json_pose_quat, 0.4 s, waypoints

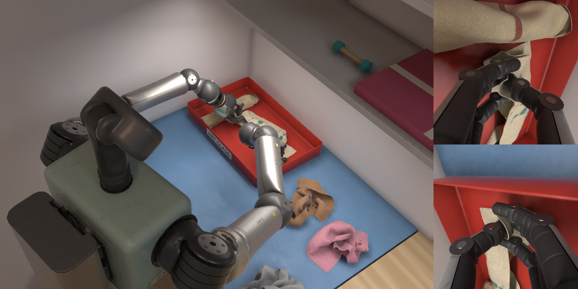R 730 41 42, 58 -13 -81, -79 18 -59, 0, tips 0 -3 143, 23 -6 143, 0 11 150, -23 -7 143. L 784 286 44, 58 -13 -81, 79 -17 59, 0, tips 0 5 144, 23 8 143, 0 -9 149, -23 7 143. Base. Camera -284 -606 1349, 50 47 -73, 69 -73 1
{"right": {"position": [0.730, 0.041, 0.042], "rotation": [0.195, -0.591, 0.744, -0.243], "gripper": 0.000, "thumb": [0.000, -0.003, 0.143], "index": [0.023, -0.006, 0.143], "middle": [0.000, 0.011, 0.150], "ring": [-0.023, -0.007, 0.143]}, "left": {"position": [0.784, 0.286, 0.044], "rotation": [0.243, 0.740, 0.596, 0.195], "gripper": 0.000, "thumb": [0.000, 0.005, 0.144], "index": [0.023, 0.008, 0.143], "middle": [0.000, -0.009, 0.149], "ring": [-0.023, 0.007, 0.143]}, "base": [0.000, 0.000, 0.000]}

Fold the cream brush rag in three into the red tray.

{"right": {"position": [0.725, 0.042, 0.041], "rotation": [0.194, -0.590, 0.746, -0.238], "thumb": [0.000, 0.009, 0.138], "index": [0.023, -0.007, 0.143], "middle": [0.000, -0.007, 0.143], "ring": [-0.023, -0.006, 0.143]}, "left": {"position": [0.779, 0.287, 0.042], "rotation": [0.239, 0.741, 0.597, 0.194], "thumb": [0.000, -0.007, 0.137], "middle": [0.000, 0.007, 0.142]}}
